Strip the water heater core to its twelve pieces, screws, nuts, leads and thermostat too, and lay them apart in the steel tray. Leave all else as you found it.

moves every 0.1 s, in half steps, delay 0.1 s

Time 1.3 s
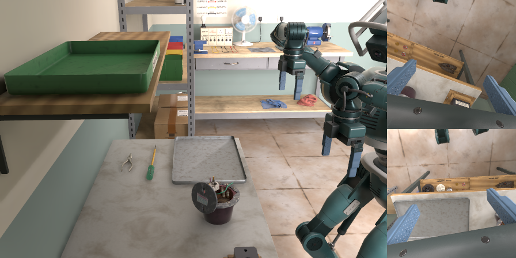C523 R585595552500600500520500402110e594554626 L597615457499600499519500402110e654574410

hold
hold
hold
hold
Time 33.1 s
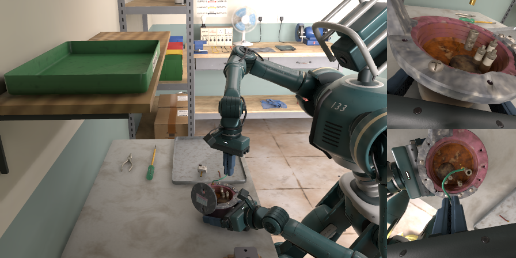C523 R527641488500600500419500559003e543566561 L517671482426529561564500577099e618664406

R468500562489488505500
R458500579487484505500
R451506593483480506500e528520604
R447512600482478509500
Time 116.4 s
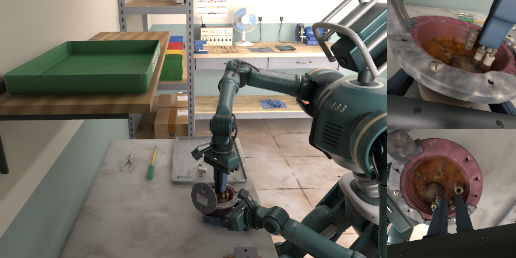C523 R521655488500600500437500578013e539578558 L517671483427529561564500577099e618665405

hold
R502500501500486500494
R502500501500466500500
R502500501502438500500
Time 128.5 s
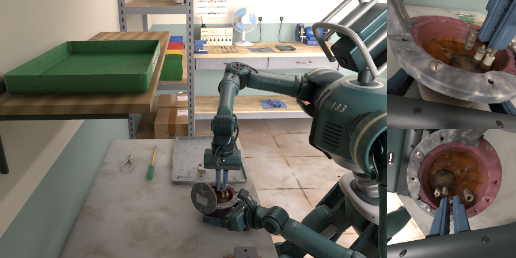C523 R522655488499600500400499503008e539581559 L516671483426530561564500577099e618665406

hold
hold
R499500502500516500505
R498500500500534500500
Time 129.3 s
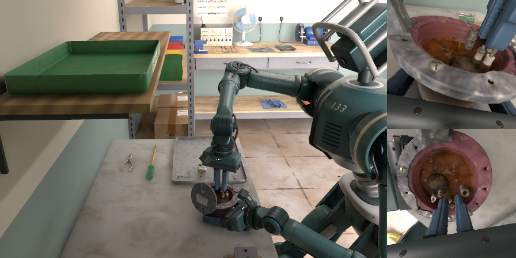C523 R521655488499600500415499552013e539580559 L517671482427530561564500577099e618665406

R498500500500556500500
R500500500500520500500
R502500501
hold
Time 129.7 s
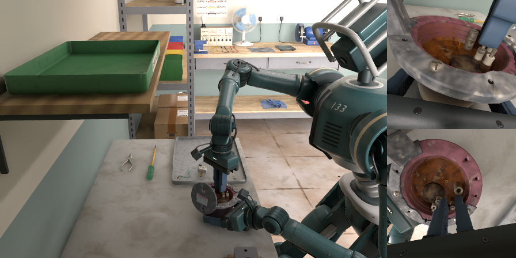C523 R521655488500600500437500578013e539578558 L517671483427530561564500577099e618665405

R502500501500496500494
R502500501500484500500
R502500501502468500500
R502500501502440500500
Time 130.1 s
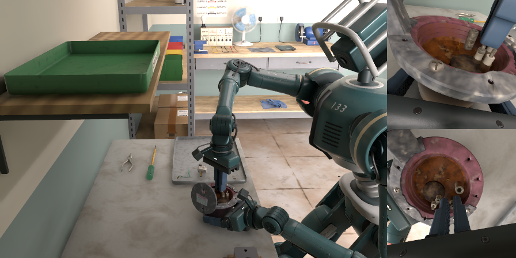C523 R521655488500600499431500572008e539578558 L517671483427530561564500577099e618665406

R504500499500416500500
R504500501500404500497
R502500501500408502500
R500500502502444501500
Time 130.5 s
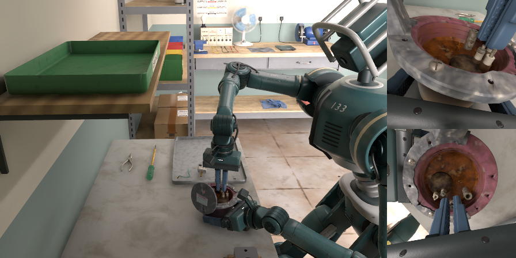C523 R522655488500600500402500518008e539580559 L517671483427530561564500577099e618665406

R499500502502480500500
R499500502
hold
R499500502500504500505
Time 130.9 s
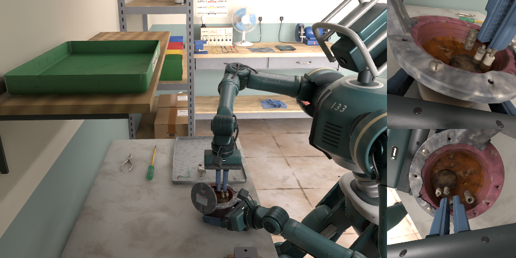C523 R522655487500600500400500501007e539581559 L516671483426530561564500577099e618665406

R499500502500516500500
R497500503500532500500
R497500503502560500500
R497500503502586500500
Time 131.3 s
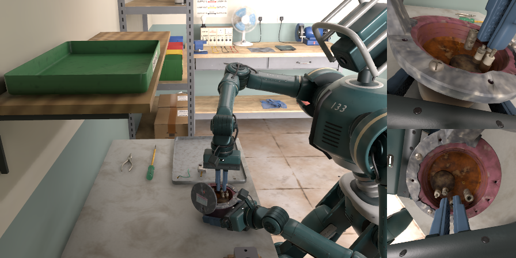C523 R522655488500600500404500527007e539581559 L516671483426530561564500577099e618665406

R497500503500596500500e503482495
R496498501500592500500
R498498500502556500500
R500500500500520500500
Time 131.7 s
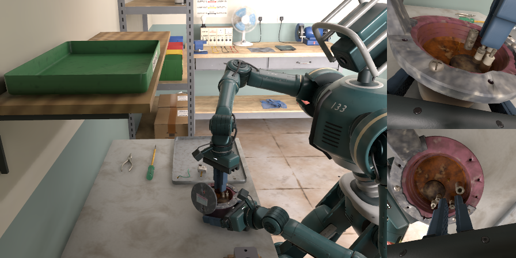C523 R521655488500600500434500576012e539578558 L517671483427529561564500577099e618665406

hold
hold
R502500501502484500494
R502500501502466500500
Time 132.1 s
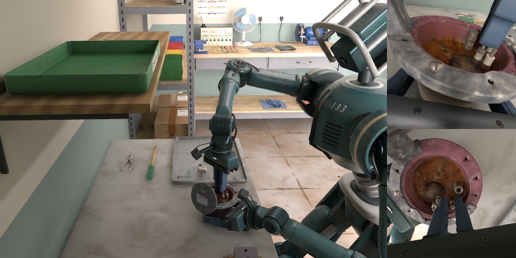C523 R521655488500600500434500575009e539578558 L517671483427530561564500577099e618665405

R502500500500440500500
R504500499500416500500
R504500501500404500500
R502500501500410500500
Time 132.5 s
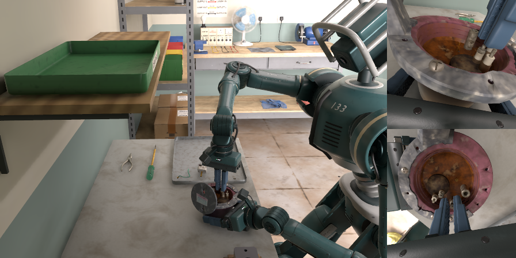C523 R522655488500600500406500535008e539580559 L517671483427530561564500577099e618665406

R500500502500446500500
R499500502500482502500
hold
hold
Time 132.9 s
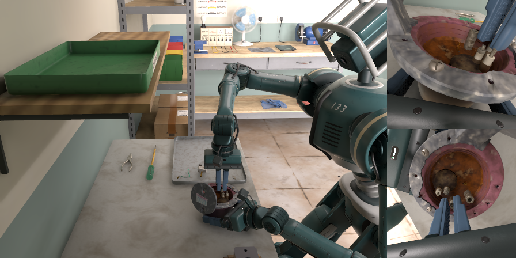C523 R522655487500600500400500501008e539581559 L516671483426530561564500577099e618665406

R499500502502516500504
R497500503502534500500
R496500501500562500500e501490498
R498500499500586500500
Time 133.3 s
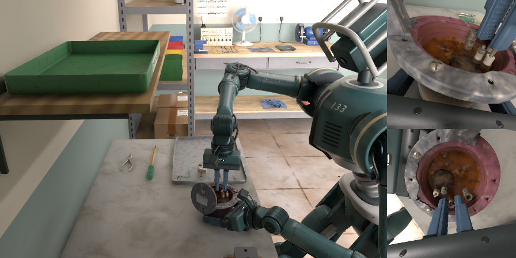C523 R522655488500600500402500519012e539581559 L516671482427530561564500577099e618665406

R498500499500596500500
R496500501500590500500
R497500503500554500500
R500500502500518500500
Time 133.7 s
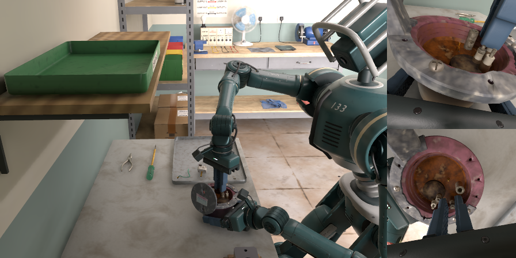C523 R521655488500600500435500576012e539579558 L517671482427530561564500577099e618665406

hold
hold
R502500501500484500494
R502500501500466500500
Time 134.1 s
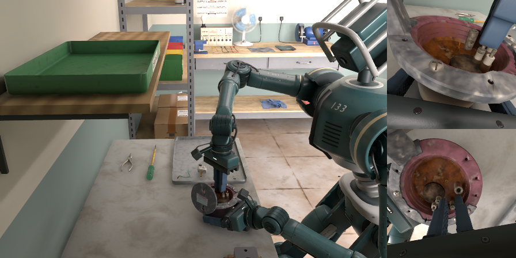C523 R521655488500600500436500577012e539579558 L517671483427530561564500577099e618665405

R502500500500440500500
R502500500500416500500e500500500
R504500499500404500500
R504500501502410501500
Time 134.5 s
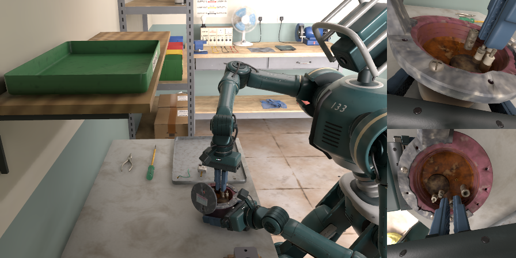C523 R522655488500600500403500526008e539580559 L516671483426530561564500577099e618665406

R500500502502444500500
hold
R498500500500498500500
hold
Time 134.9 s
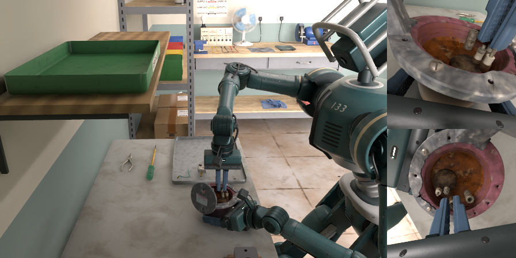C523 R522655488500600500400500501008e539581559 L516671483426530561564500577099e618665406

R499500502500504500505
R498500500500516500500
R500500500500532500500
R500500500500560500500
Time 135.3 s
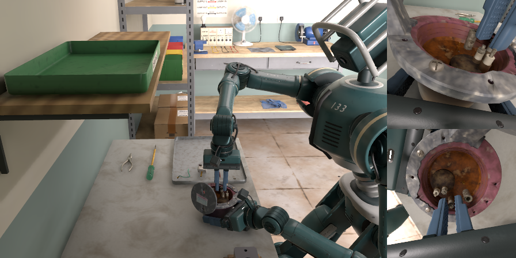C523 R522655488500600500401500514013e539580559 L516671482427530561564500577099e618665406

R498500500500584500500
R496500499500596500500
R496498501500590500500
R498498500500556500500
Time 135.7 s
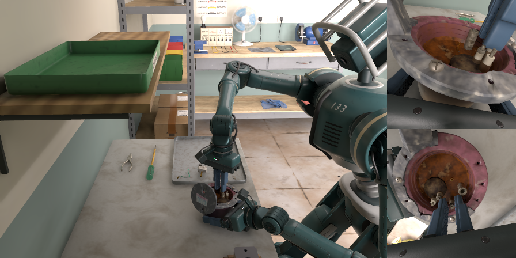C523 R521655488500600500425500567013e539579558 L517671482427530561564500577099e618665406

hold
hold
hold
R502500501500486500494
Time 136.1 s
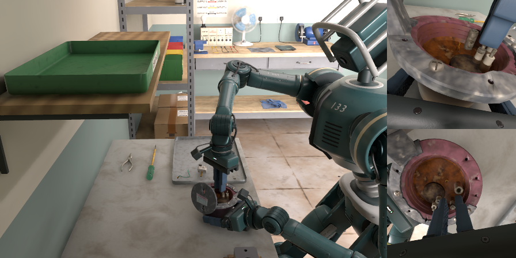C523 R521655488500600500437500578013e539579558 L517671483427530561564500577099e618665406

R502500501500466500500
R502500500500440500500
R502500500500416500500e500502498
R504500501500404502500
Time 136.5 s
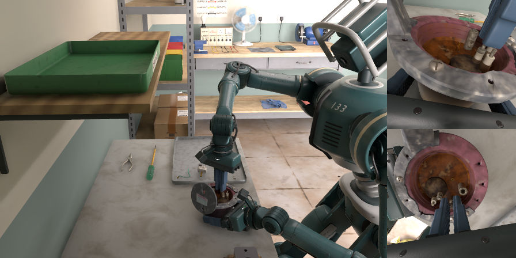C523 R521655488500600500414500552008e539580559 L517671482427529561564500577099e618665406

R502500501500410502497
R500500502502444500500
hold
hold
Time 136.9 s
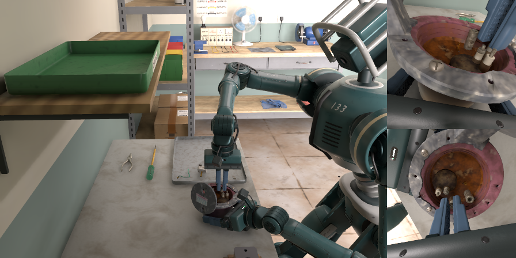C523 R522655488500600500400500501007e539581559 L516671483426530561564500577099e618665406

hold
R499500502500516500505
R499500502500534500500
R496500501500562500500
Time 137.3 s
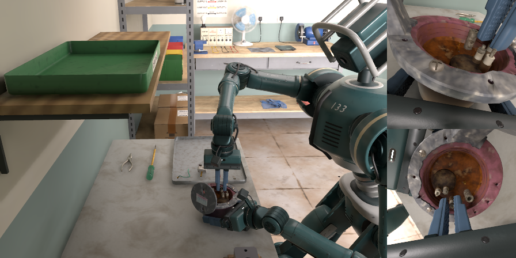C523 R522655488500600500401500513012e539581559 L516671482427530561564500577099e618665406

R498500499500586500500
R496500499500596500500
R496500501500590500500
R498500500500556500500
